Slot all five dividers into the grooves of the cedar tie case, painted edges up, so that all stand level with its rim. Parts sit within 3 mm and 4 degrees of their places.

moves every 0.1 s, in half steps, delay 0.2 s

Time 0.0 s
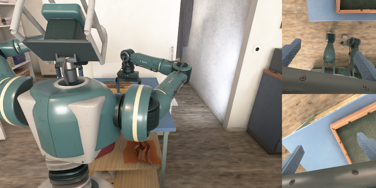C525 R488609481500600500402500518110e549563438 L412586470500600500598500483110e344544443

hold
B500499503
B500496509
B501493518
B501489528
B502485537
B502482544
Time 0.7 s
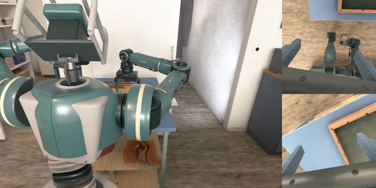C525 R486609482500600500401500514110e548563441 L411586468500600500599500486110e344544439

B502479552
B503476559
B504474565
B504472570
B504471574
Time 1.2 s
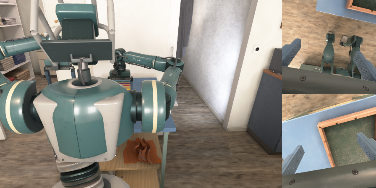C525 R475609487500600500400500495110e545563457 L404586458501600500600499506110e344544419

B504470577
B505469579
B505468579
B505468579
B505468578
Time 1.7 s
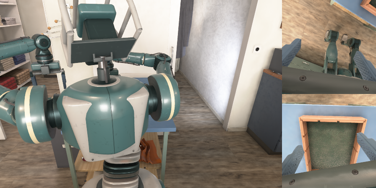C525 R457609490500600500406500466110e533563481 L398586442500600500594499535110e351544387

B504470576
B504471573
B504473569
B503475562
B503478556
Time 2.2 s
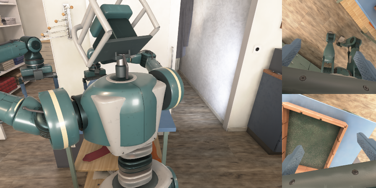C525 R440609488501600500420500440110e514563502 L397586424500600501580499560110e368544358

B503480549
B502483542
B501487534
B501491525
B501494515
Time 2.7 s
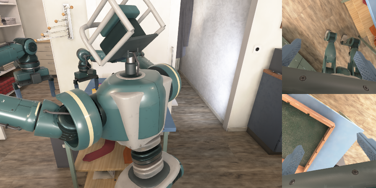C525 R429609484501600500433500426110e498563512 L399586413500600500566500575110e385544341

B500497507
B496498505
B491496511
B484491521
B477487531
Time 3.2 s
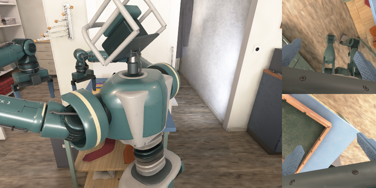C525 R426610481501600500437500423110e493563514 L400587410500600500563500578110e390544337

B470484540
B464480548
B459477555
B455474561
B451471567
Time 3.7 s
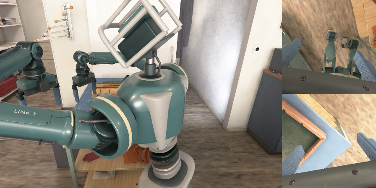C525 R432609466501600500449500414110e493564509 L416587391500600501551499586110e414544320

B449469571
B446468575
B443466578
B442466579
B442465580
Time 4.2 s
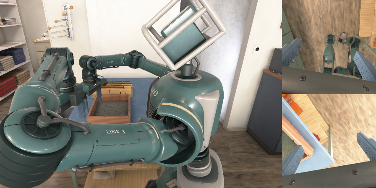C525 R448609442501600500473500404110e496563499 L453586365500600501526499597110e468544296

B443465579
B445466577
B447468573
B449471570
B453473565
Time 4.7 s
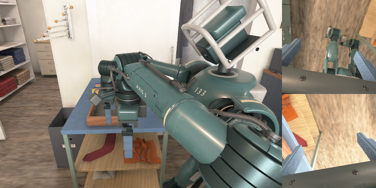C525 R474609420500600500503500400110e502563489 L501586349500600501496499600110e536544288

B458475558
B463479551
B467482544
B473486536
B480489527
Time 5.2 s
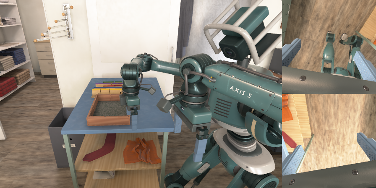C525 R496609410500600500526500403110e508563483 L539586347500600500473500596110e590544295

B487493518
B494497508
B496498506
B491493513
B483486525
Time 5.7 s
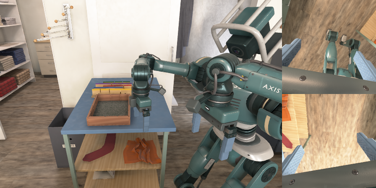C525 R504609408500600500533500406110e511563481 L552586348500600500466500594110e610544302

B474479537
B467474548
B463469556
B459466562
B457464564
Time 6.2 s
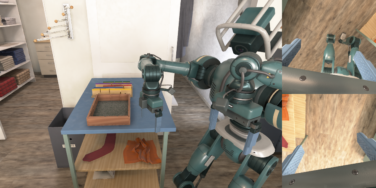C525 R516609407500600501545500411110e513563481 L571586354500600500454499589110e631544313

B457463566
B458464564
B460466561
B464470554
B470475545
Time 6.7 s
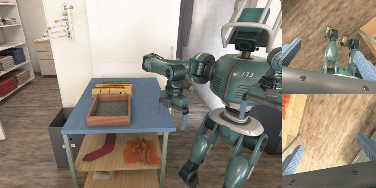C525 R539609410500600501566500425110e517563481 L605586372499600500433499575110e672544347

B477481535
B484487525
B492494512
B497497503
B497495500
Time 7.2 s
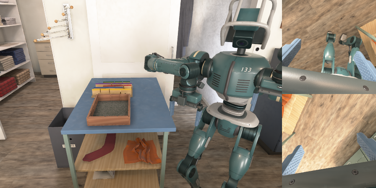C525 R551609414500600500576500435110e520563481 L622586386499600500424500564110e694544374

B492490501
B487485502
B483480503
B479476503
B476472504
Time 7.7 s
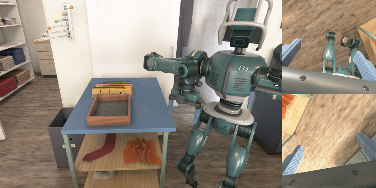C525 R550609420500600501576500435110e519563486 L621586392500600500423500564110e694544381

B474469504
B473466504
B472465504
B471464505
B470464505
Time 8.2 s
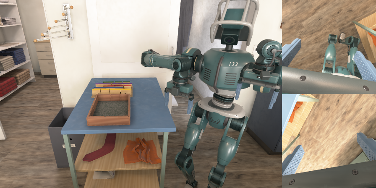C525 R547609440500600501577500436110e516563505 L619586414500600500422500563110e692544402

B471465505
B472466504
B474468504
B476470504
B479474504
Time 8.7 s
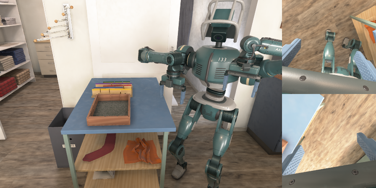C525 R544609464500600500578500438110e511563527 L616586438500600500421500562110e689544428

B482478503
B485483502
B489487501
B493492501
hold
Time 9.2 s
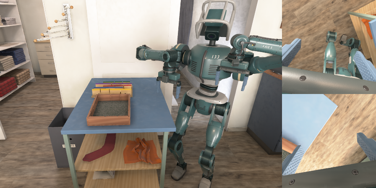C525 R541609479500600500579500439110e507563543 L614586454500600500420500561110e687544446

hold
hold
hold
hold
hold
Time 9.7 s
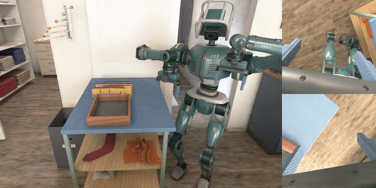C525 R541609480500600501579500439110e507564546 L614586455500600500420500561110e687544448

hold
R498500504500508500460
R494500510500518500460
R483500525500536500460
R472500540500554500460
R459500561500562500460
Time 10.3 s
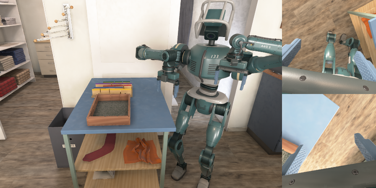C525 R540609481500600500575500434096e506563547 L614586456500600500420500561110e687544449

R451502575500564500460
R446508584500566500460
R445512585500566500466
R443518585500564500500
R443522585501564498500e488512606
